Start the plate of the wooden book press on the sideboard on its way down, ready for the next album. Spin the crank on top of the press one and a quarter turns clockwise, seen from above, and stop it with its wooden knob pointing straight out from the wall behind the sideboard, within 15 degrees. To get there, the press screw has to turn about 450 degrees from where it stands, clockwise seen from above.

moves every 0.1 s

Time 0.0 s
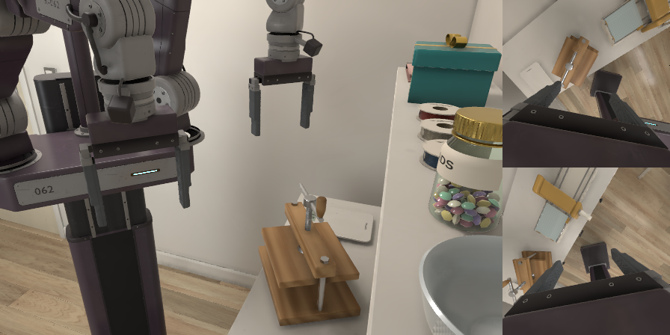C524 R463572374500600500409500459110e411501411 L519566449500600500409500459110e463482474

R498499500 L498499500500500500460
L503503499500495499460
L511509496499488499460
L519516493498484498460
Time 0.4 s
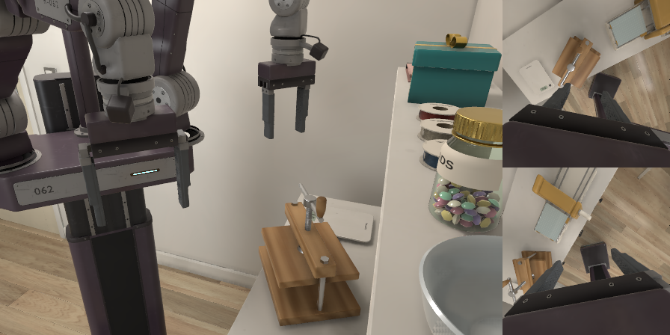C524 R463572374500600500409500459110e411501410 L523568447501600499414500449055e465482473

L526522491498483498460
L530525490498482498460
L531526490498482498470
L530525490498482497500
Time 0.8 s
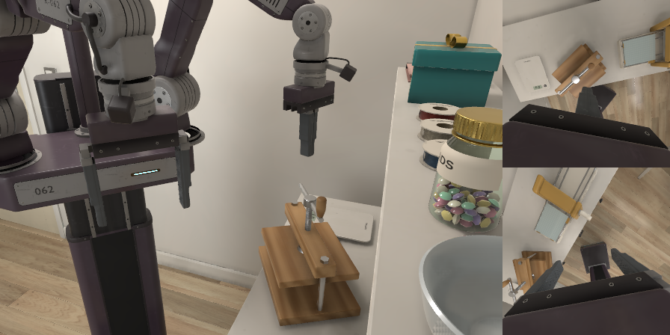C524 R463572374500600500409500459110e410501410 L536579443503600498430500429000e477485468

L530525490498482497500
L530525490498482497500
L530525490498482496500
L527522491498482496500
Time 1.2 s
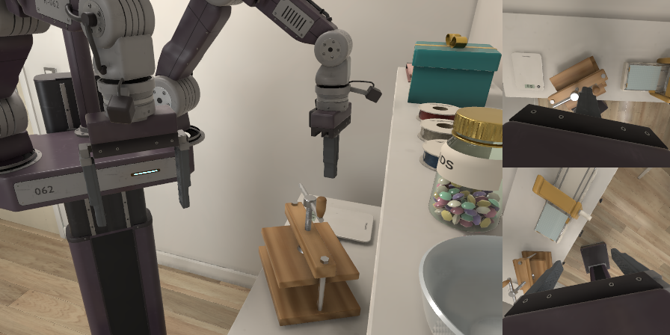C524 R463572374500600500409500459110e410501410 L548590439507600497451501413000e490492463

L522518493498482497500
L514511496498487498500
L506504498499494498500
hold
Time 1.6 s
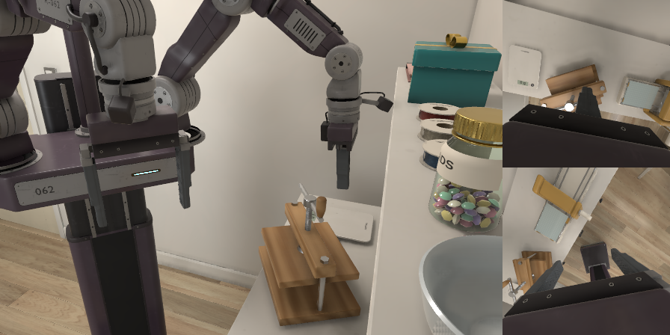C524 R463572374500600500409500459110e410501411 L554595437509600496465500406000e495496461

hold
hold
hold
hold
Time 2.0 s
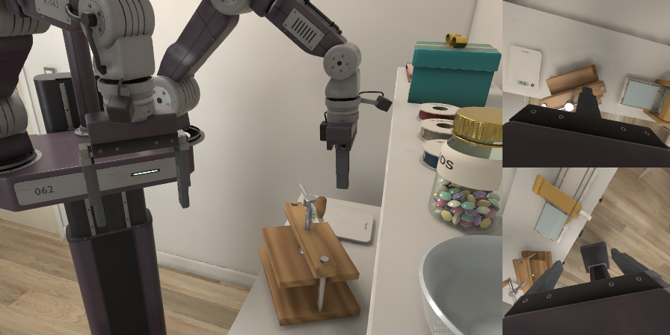C524 R463572374500600500409500459110e410501410 L554594437510599496464500407000e495496461

L498498501
hold
hold
hold
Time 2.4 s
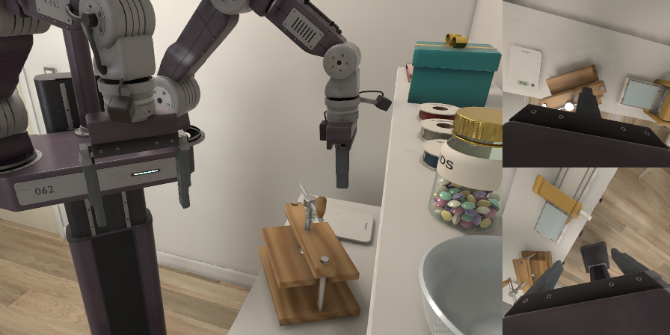C524 R463572374500600500409500459110e410501411 L554594437510599496464500407000e495496461

hold
L499501501
L498510501500500501500
L496520500
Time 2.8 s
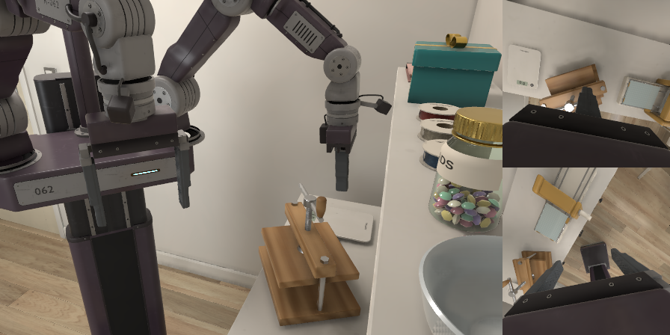C524 R463572374500600500409500459110e410501410 L554597437509600496464500407000e496496460

L494524498501500502500
L493522495
L490515494500500501500
L487507494
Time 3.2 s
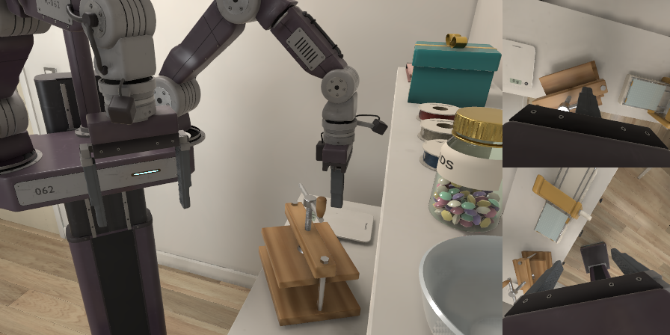C524 R463572374500600500409500459110e410501410 L551606435507600497464500407000e499500458

L484502493500500501500
L481500493
L475499494501500501500
L467499496501500502500
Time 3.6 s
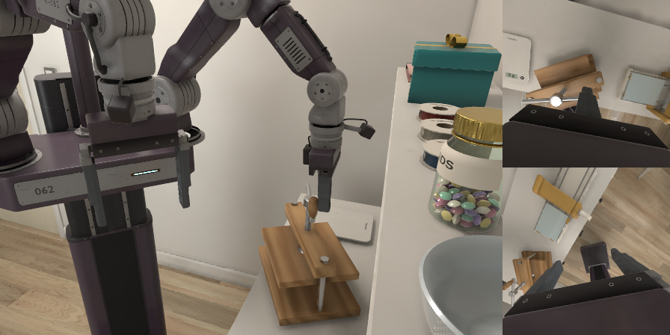C524 R463572374500600500409500459110e410501411 L542606432505600498464500407000e496498456

L459499503501500503500
L454499511501500504500
L456500522501500504500
L462500532501500504500
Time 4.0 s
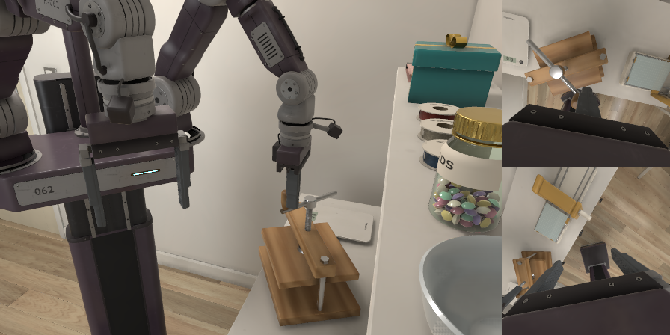C524 R463572374500600500409500459110e410501410 L525607438501600500464500407000e487492459

L472500541501500504500
L482500546501500504500
L494500548
L506500548
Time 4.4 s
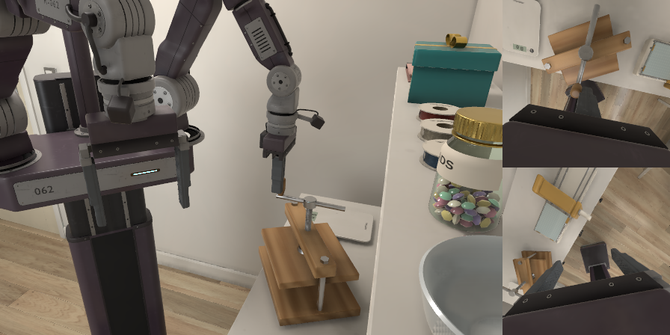C524 R463572374500600500409500459110e411501410 L519607454497600500464499407000e484488467

L519500544
L529500539501500499500
L538500530501500498500
L544500520501500497500
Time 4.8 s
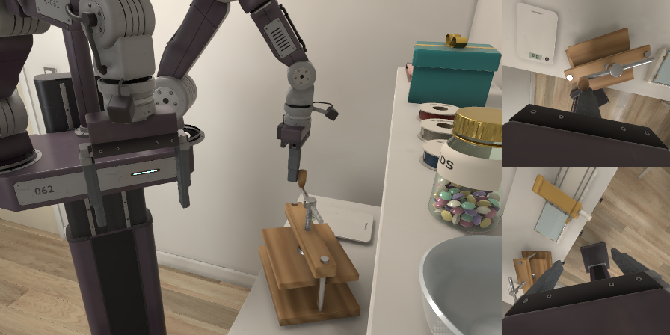C524 R463572374500600500409500459110e410501410 L533607471498600499464499407000e490490474

L548500507500500496500
L548500495500500495500
L545499483500500495500
L539499472499500495500
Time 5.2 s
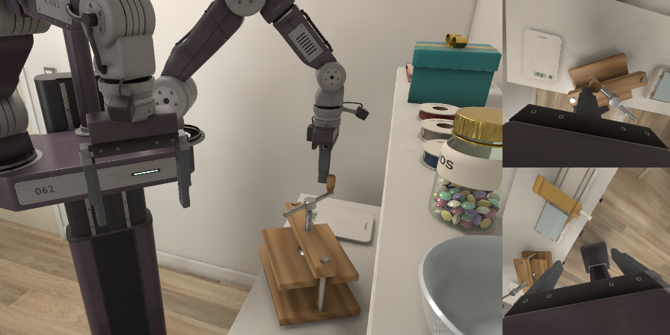C524 R463572374500600500409500459110e410501410 L552607467503600499464500407000e500497473

L530500463499500496500
L520500456499500496500
L508499453
L496499452499500498500
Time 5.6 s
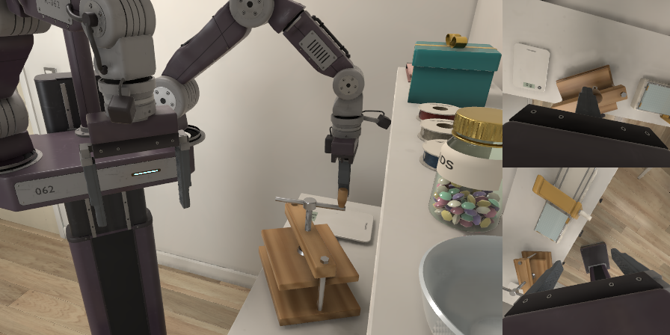C524 R463572374500600500409500459110e410501410 L559608449506600498465501407000e504502465

L483499455
L473500460499500500500
L463499469499500501500
L456500479500500502500
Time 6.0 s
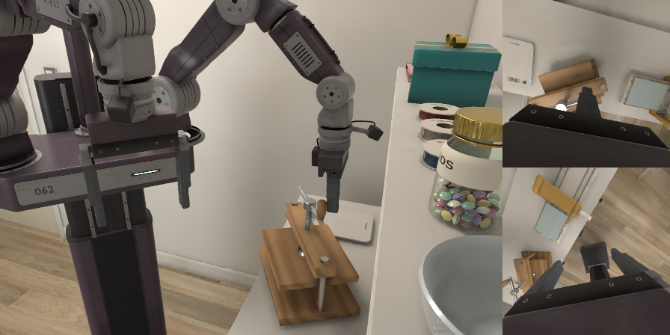C524 R463572374500600500409500459110e410501411 L547608433507600498465501406000e499500457

L451500491500500503500
L450500503500500504500
L453499515501500505500
L457499525501500505500
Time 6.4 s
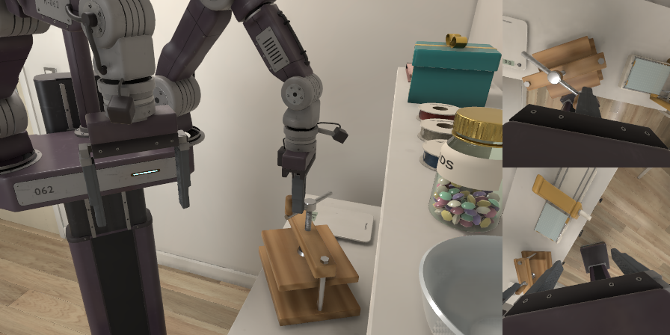C524 R463572374500600500409500459110e410501411 L527608436502600500465500407000e490494457

L466500530501500504500
L477500530501500503500
L486500525
L492499519501500502500
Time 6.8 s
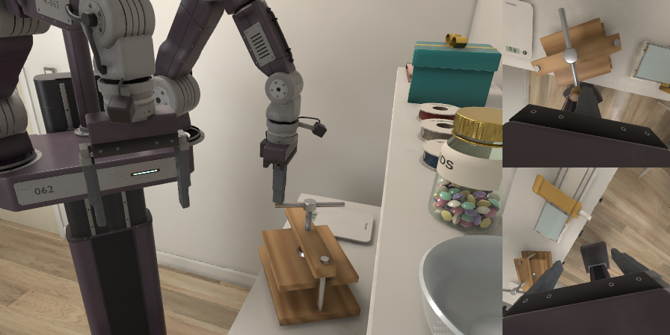C524 R463572374500600500409500459110e411501410 L519609447499600500465500406000e486490462

L496499510
hold
hold
L498499501
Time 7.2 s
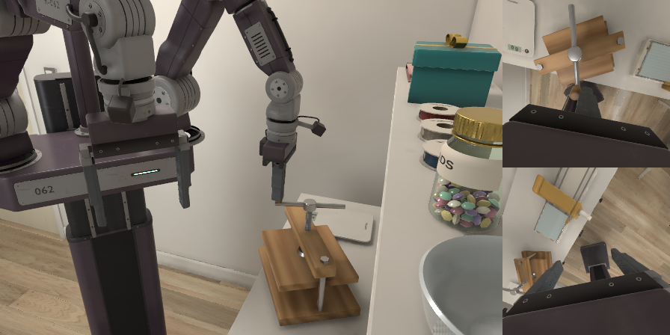C524 R463572374500600500409500459110e411501410 L519609448498600501464500407000e485489464

L498499501
hold
hold
L499499501
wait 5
L499492497
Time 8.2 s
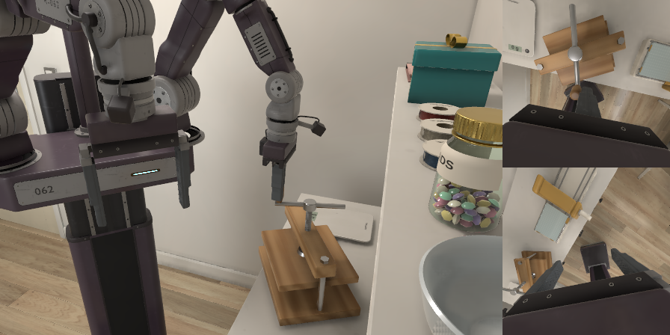C524 R463572374500600500409500459110e411501410 L519609449497600501465500407000e485489464

L500484493
L501469492
L500457494500500499540
L499453497500500499540
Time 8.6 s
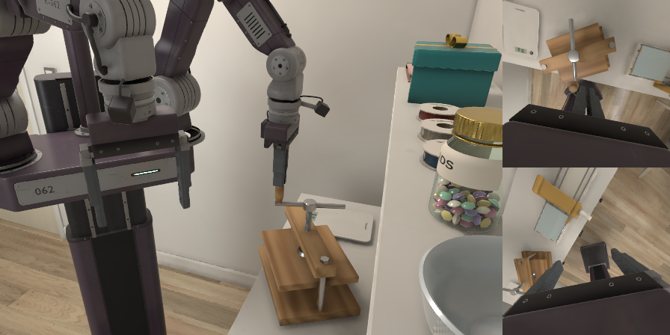C524 R463572374500600500409500459110e411501410 L519595445499600501465500406022e478486466

L499456499500500500540
L499465500500500501540
L499476500500500501540
L499487500500500500534
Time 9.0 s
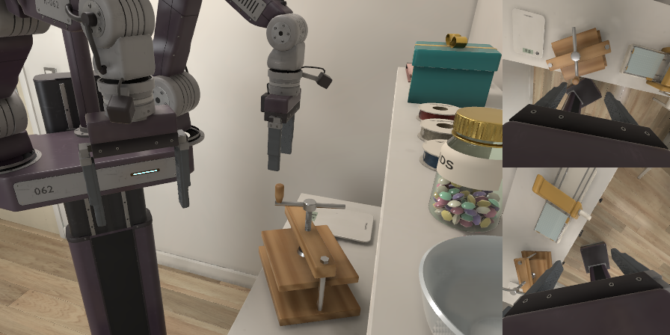C524 R463572374500600500409500459110e411501410 L519582445498600501465500406101e471483469

L499495500500500500500
hold
hold
hold
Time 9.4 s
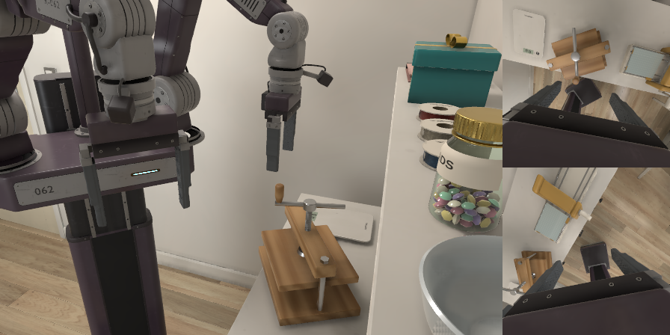C524 R463572374500600500409500459110e411501410 L520581445498600501465500406110e470483470

hold
L498499501
hold
hold
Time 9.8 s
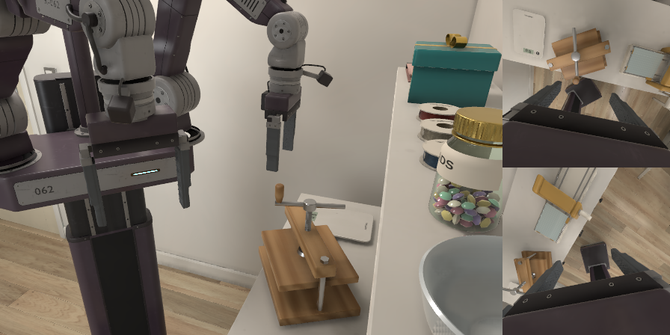C524 R463572374500600500409500459110e411501410 L520581445498600501465500406110e470483470

hold
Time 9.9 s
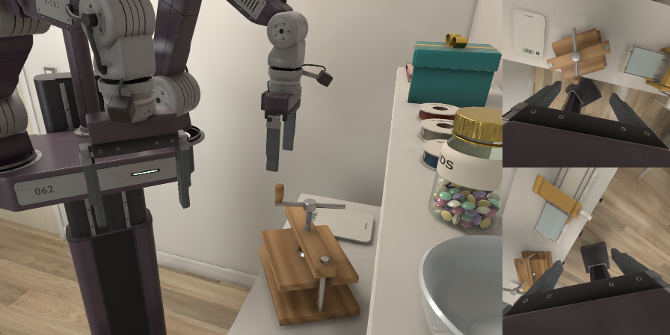C524 R463572374500600500409500459110e411501410 L519581445498600501465500406110e470483470

hold
hold
hold
hold
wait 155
done
